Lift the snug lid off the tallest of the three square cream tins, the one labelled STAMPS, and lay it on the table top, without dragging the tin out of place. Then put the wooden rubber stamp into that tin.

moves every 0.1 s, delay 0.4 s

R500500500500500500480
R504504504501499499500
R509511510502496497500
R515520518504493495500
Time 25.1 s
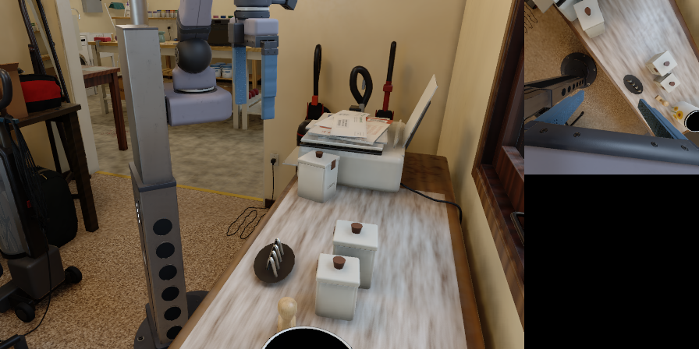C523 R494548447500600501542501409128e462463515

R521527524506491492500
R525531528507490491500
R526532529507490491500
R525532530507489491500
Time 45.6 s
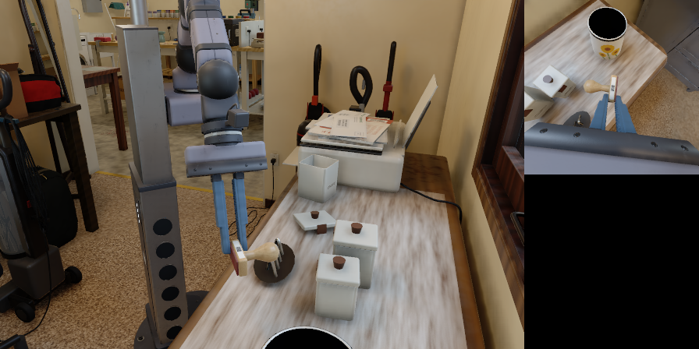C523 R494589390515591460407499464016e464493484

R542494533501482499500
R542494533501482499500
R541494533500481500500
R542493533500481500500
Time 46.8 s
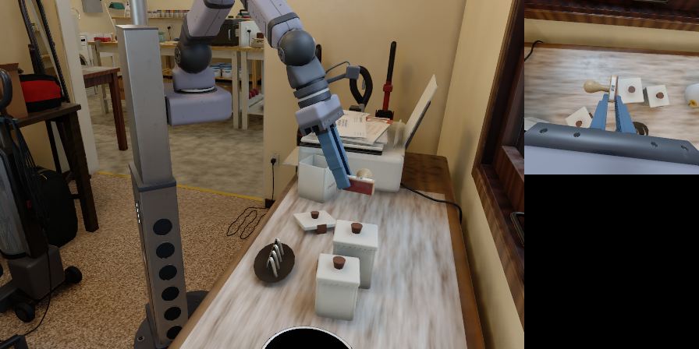C523 R547583435539591484464499407016e479481500

R502550501
R500549500
R500540499
R500530499
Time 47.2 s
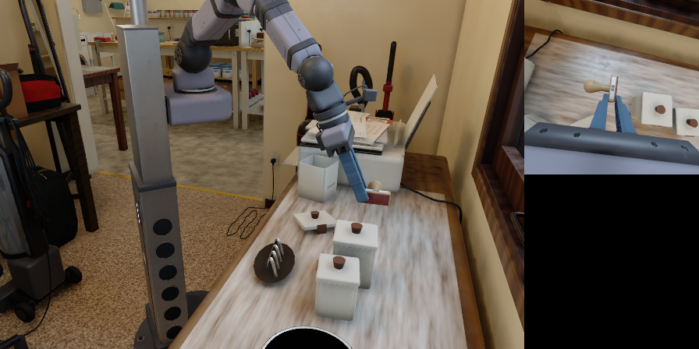C523 R554600440540591489474499403016e486490497

R500520499
R500513500
R500506500
R499502500
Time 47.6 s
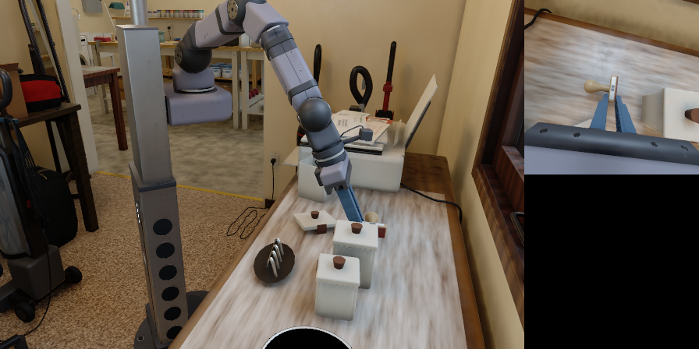C523 R554618440540591489474499403016e490501492

hold
hold
R500500500500500500500
hold
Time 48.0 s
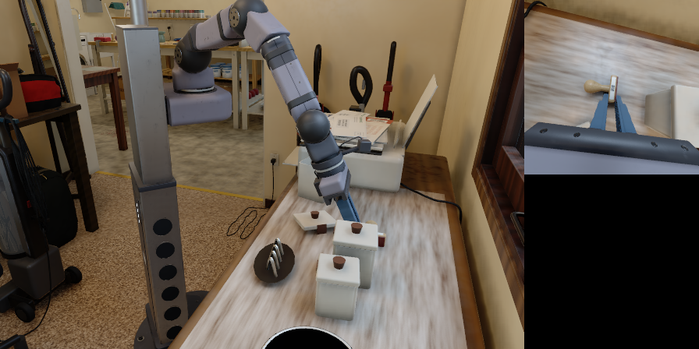C523 R554621440541590489474500403016e490504491

hold
hold
R500500500500500500517
hold
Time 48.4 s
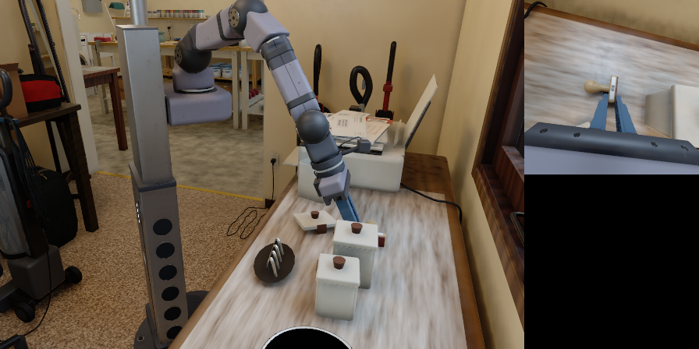C523 R554621440541590489474500403016e490504491

hold
hold
R500496500
R499486500500500501500
R499477501499499502500
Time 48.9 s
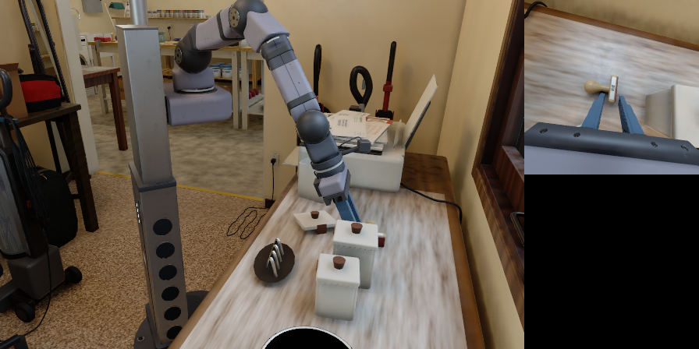C523 R554621440541590489474500403033e490503491

R500473503498496505500
R502476504496492508522
R503486503495489510500
R502495504495488511500
R502499504494488511500
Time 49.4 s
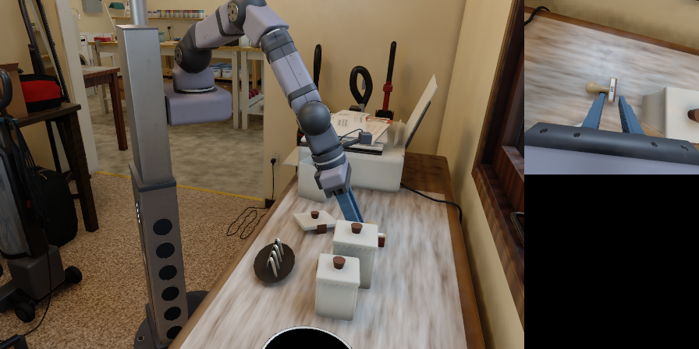C523 R554614440540591488475498403033e490497494

R502500504494488511500
R502501504494487512500
R502501503494487512500
R502501503493488511500
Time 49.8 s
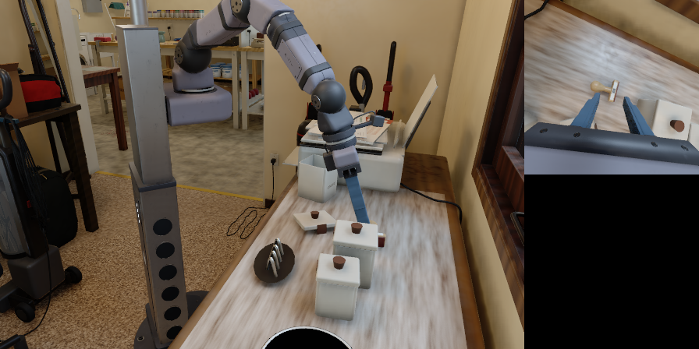C523 R555609442526595486495487401055e493496498

R502502504493488511500
R502501503494488511500
R503501502494488511500
R502502503494487512500
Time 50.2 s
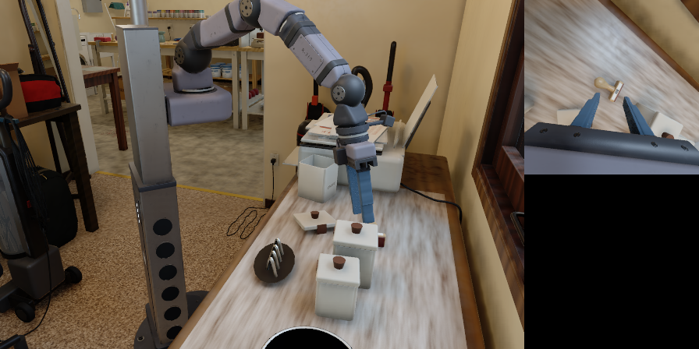C523 R556609443514597481515479403055e498499501

R502501504494487512500
R503501503494488511500
R503501503494488511500
R503501503494487511500
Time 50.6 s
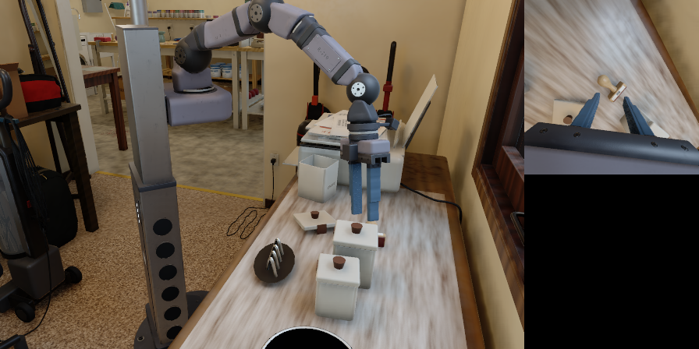C523 R557610445502596473537475411055e503503504

R503501502493487511500
R503501502493488511500
R503501503494488512500
R504501503494488511500
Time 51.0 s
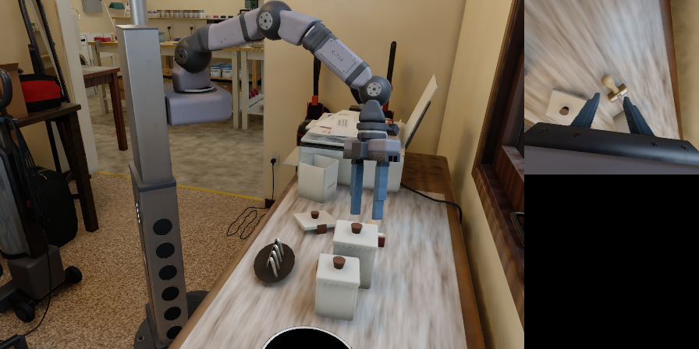C523 R558610446492593464558475422055e507507508

R504502502494487511500
R503501502494488511500
R503501502493488511500
R504500502493487511500
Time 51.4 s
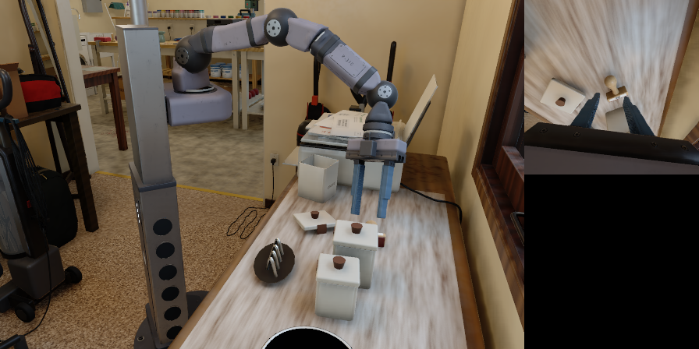C523 R559610447485587453576480438055e511511513

R504501503494488511500
R504501502494489511500
R503501502495490510500
R503500502497492506500
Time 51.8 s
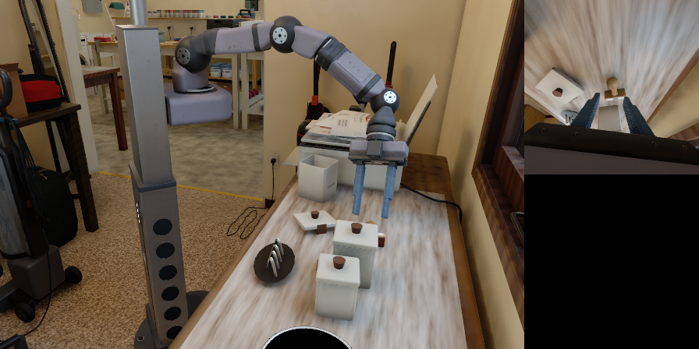C523 R561611448481578440590490458055e514515517

R502500501498495504500
hold
hold
hold
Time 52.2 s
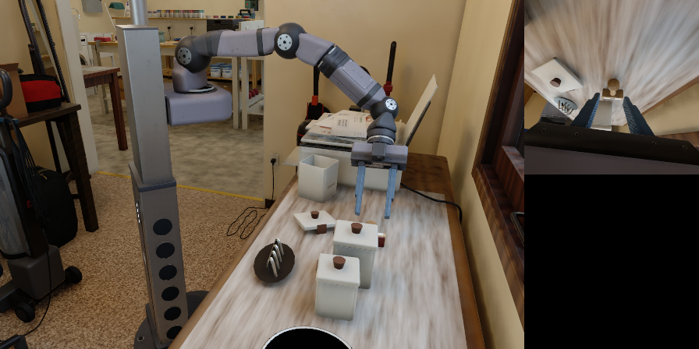C523 R562611449480571432596499471055e516518520

R499508499500500499500
R498515499500499499500
R499519499
R500517500
